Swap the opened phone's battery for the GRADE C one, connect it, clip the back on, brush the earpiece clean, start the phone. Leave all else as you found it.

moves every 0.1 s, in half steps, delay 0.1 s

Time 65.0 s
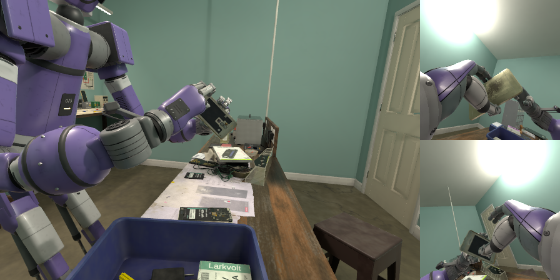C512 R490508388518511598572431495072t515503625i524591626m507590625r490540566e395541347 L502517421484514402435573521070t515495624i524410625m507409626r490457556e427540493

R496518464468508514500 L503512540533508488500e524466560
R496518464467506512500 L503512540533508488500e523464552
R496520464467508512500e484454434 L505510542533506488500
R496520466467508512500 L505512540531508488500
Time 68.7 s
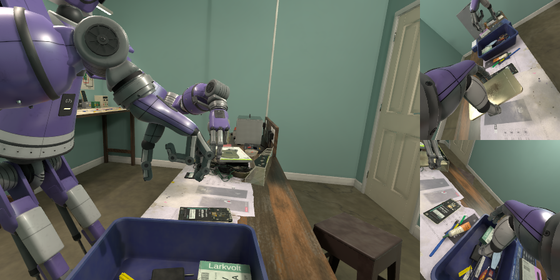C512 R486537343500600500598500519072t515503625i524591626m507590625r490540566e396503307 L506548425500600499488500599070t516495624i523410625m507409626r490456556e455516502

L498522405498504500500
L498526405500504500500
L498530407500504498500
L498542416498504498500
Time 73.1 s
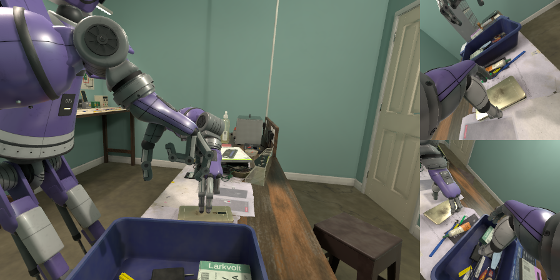C512 R486537343500600500598500519072t515503625i524591626m507590625r490540566e396503307 L500573391500600495492505600083t515502624i524405626m507405625r490459562e454526474

L500504498r500500502
L500522498
L500540498
L500538498
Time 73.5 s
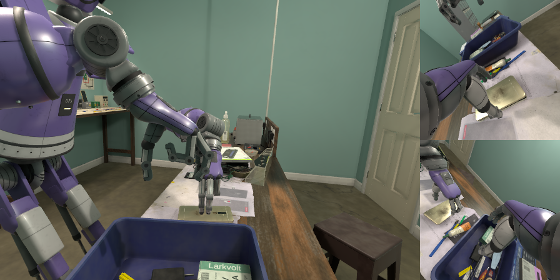C512 R486537343500600500598500519072t515503625i524591626m507590625r490540566e396503307 L500574391500600495492505600083t515502624i524405626m507404625r490460566e454526473

L500524498
L500514500
L500510504
L501506506
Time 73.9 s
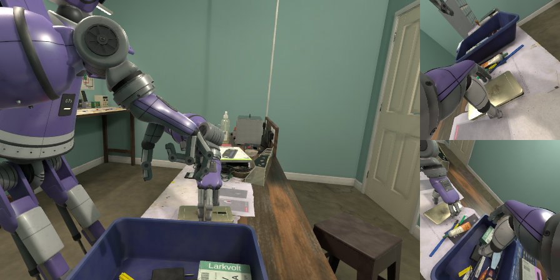C512 R486537343500600500598500519072t515503625i524591626m507590625r490540566e396503307 L500580390500600495492505600083t515502624i524405626m507404625r490460566e453527472

L499504508
L499504508
L499504508
L499500504
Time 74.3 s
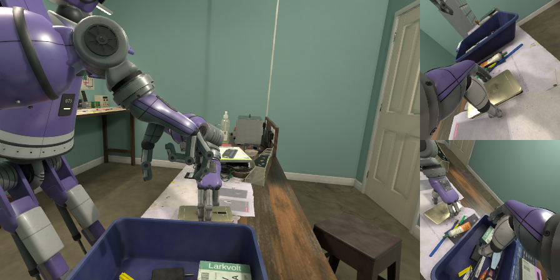C512 R486537343500600500598500519072t515503625i524591626m507590625r490540566e396503307 L500581391500600495492505600082t515501624i524405626m507404625r490460566e452528473

L498494500
L500470496
L501448496
L502460498
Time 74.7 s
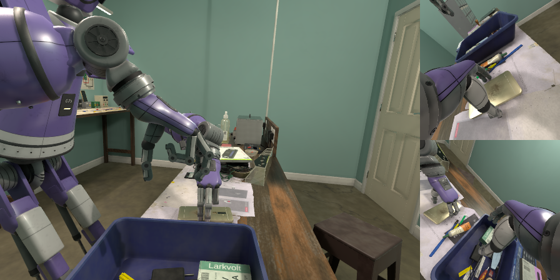C512 R486537343500600500598500519072t515503625i524591626m507590625r490540566e396503307 L500578391500600495492504600082t515502624i524405626m507404625r490460566e453527473

L500486500
hold
hold
Lt505497501i500497499
Lt532479500i501487496m499490501r500501507
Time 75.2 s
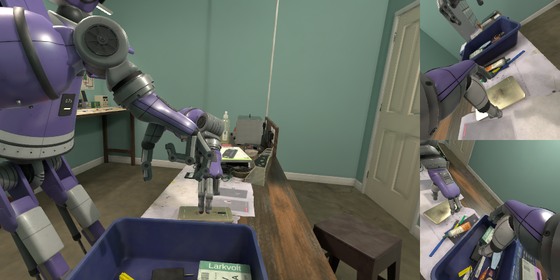C512 R486537343500600500598500519072t515503625i524591626m507590625r490540566e396503307 L500573391500600495492505600082t515502624i524404626m507404625r490460566e454526474

Lt554452487i501472489m499471497r499492533
Lt552428468i502463480m498457488r495450553
Lt519419454i501470480m498456479r493406532
Lt489436459i501481484m499471481r494404498
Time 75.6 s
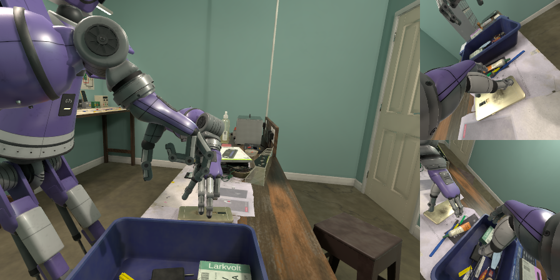C512 R486537343500600500598500519072t515503625i524591626m507590625r490540566e396503307 L500573391500600495492505600061t575447606i526372611m505369619r488437613e454526474

hold
Lt486488493i499500501m500498498
Lt496505505i494522518m499523516r500504504
Lt495520512i491556528m499570519r502545521
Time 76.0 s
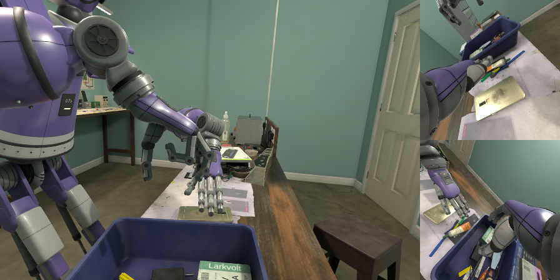C512 R486537343500600500598500519072t515503625i524591626m507590625r490540566e396503307 L500573391500600495492505600028t558398575i526361602m505349605r483357599e454526474

Lt486534513i492579521m501599487r505589504
Lt473543503i497569507m502581458r507590465
Lt472538495i500541497m503540455r505557447
Lt480525493
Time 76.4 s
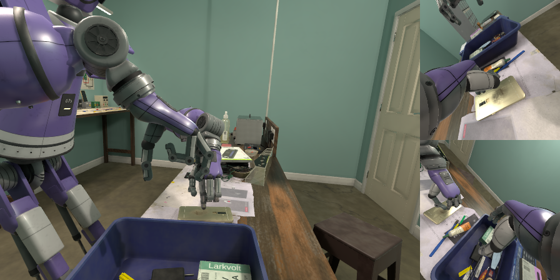C512 R486537343500600500598500519072t515503625i524591626m507590625r490540566e396503307 L500573391500600495492505600000t538435587i517442627m505453591r489453592e454526474

Lt490513497i500505499m500502493
Lt495503497i500503500m500500495r500500496
L500502502494494499500t497503499
L502508504483484496500
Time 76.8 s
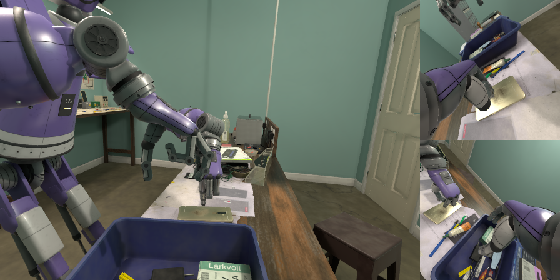C512 R486537343500600500598500519072t515503625i524591626m507590625r490540566e396503307 L500573391500600495492505600000t523453581i517451625m506457576r490460567e454526474

L503512508475476493500
L503512508473474493500i500501500
L503514506475476495500e459526529
L502516504479478495500
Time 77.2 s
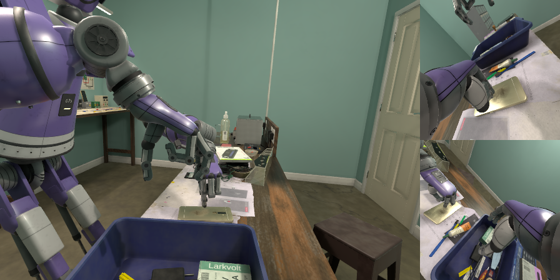C512 R486537343500600500598500519072t515503625i524591626m507590625r490540566e396503307 L501575392506597478476523594000t521455581i517452625m506456574r490459566e447532480

L502518504485486496500
L500516502494494499500
L500516500
L500514498
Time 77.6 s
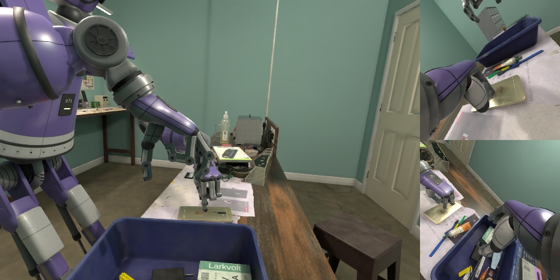C512 R486537343500600500598500519072t515503625i524591626m507590625r490540566e396503307 L501579392510595471468531590000t521455581i517452624m506456574r490459566e441535483

L500514500
L498520502i500499500
L498522502i500498501
hold
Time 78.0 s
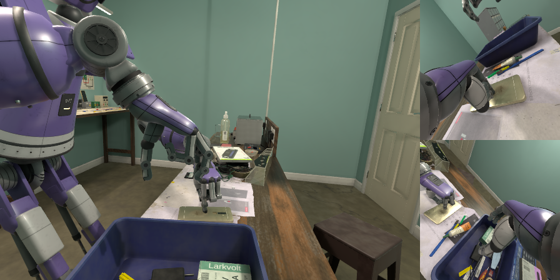C512 R486537343500600500598500519072t515503625i524591626m507590625r490540566e396503307 L501580392511595470468532589000t521456581i517454624m506456574r490459566e441536482

Li499497501
L498520502
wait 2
L498508502i499497501
L498492502
L500476500502500500500i499497501
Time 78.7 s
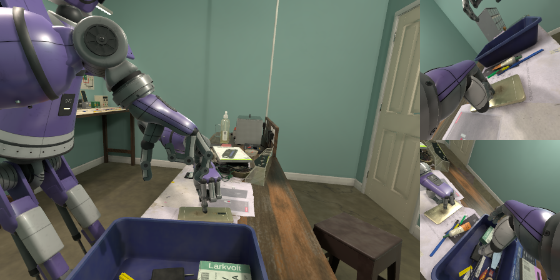C512 R486537343500600500598500519072t515503625i524591626m507590625r490540566e396503307 L501580392510595470468532589000t521456581i517452625m506456574r490459566e441536482

L502462498i500499500
L500460500i500501500
L500460500i500502499
L500474500
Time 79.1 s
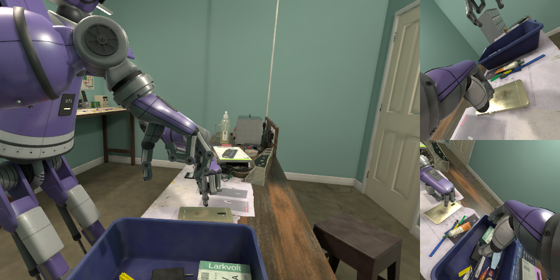C512 R486537343500600500598500519072t515503625i524591626m507590625r490540566e396503307 L501573392511595471468531589000t521455581i517451625m506456574r490459566e442535484

L500488500
Li500502500
hold
hold
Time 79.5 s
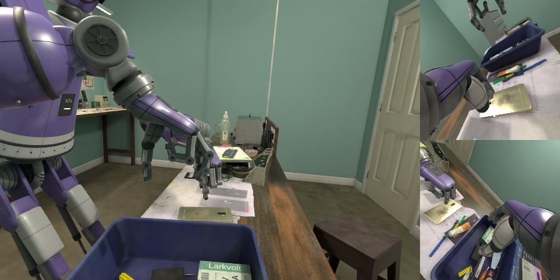C512 R486537343500600500598500519072t515503625i524591626m507590625r490540566e396503307 L501570392511595471468531590000t521455581i517452624m506456574r490459566e442534484

L500500502i500499500 B500499500
L501500506 B500497500
L501500512 B500495500
L502500516 B500492500
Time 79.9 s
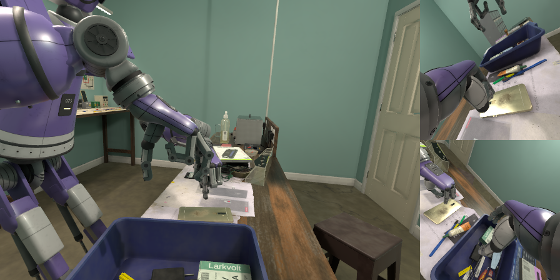C512 R486537343500600500598500519072t515503625i524591626m507590625r490540566e396503307 L501569392511595471468531590000t521455581i517453624m506456574r490459566e442534484

L502500520 B500490500
L505500524 B500488500
L505502526 B500487500
L504502530 B500485501
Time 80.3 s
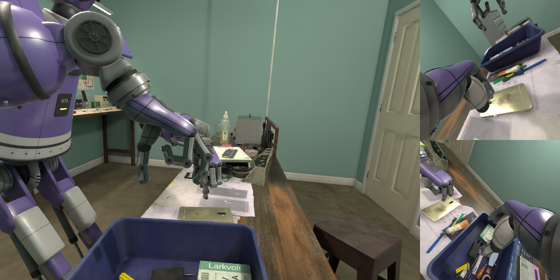C512 R486537339500600500598500519072t515503625i524591626m507590625r490540566e395503303 L501569392511595471468531590000t521455581i517452624m506456574r490459566e441534484

L504502530 B499484501
L506500530 B499484500
L506498530 B500485500
L506500530 B500486500
